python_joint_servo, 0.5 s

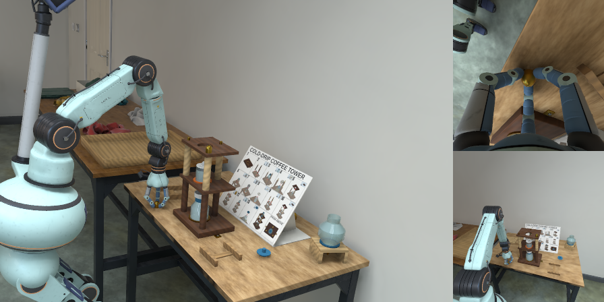R joints -14 43 114 -10 14 20, 395 108 15, 1 0 -100, 100 5 1, 19, tips 0 -18 146, 15 9 146, -15 9 146. Torso joints 248. Base. Camera -340 -1540 839, 52 80 -30, 85 -52 9
arm.servo_j([-0.240, 0.750, 1.991, -0.169, 0.242, 0.352])
arm.gripper.move(0.019)
arm.move_thumb(0.000, -0.018, 0.146)
arm.move_index(0.015, 0.009, 0.146)
arm.move_middle(-0.015, 0.009, 0.146)
torso.move(0.248)
base.move(0.000, 0.000, 0.000)

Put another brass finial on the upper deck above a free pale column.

arm.servo_j([-0.242, 0.716, 2.006, -0.159, 0.260, 0.343])
arm.gripper.move(0.003)
arm.move_thumb(0.000, -0.005, 0.140)
arm.move_index(-0.001, 0.000, 0.136)
arm.move_middle(0.003, -0.002, 0.136)
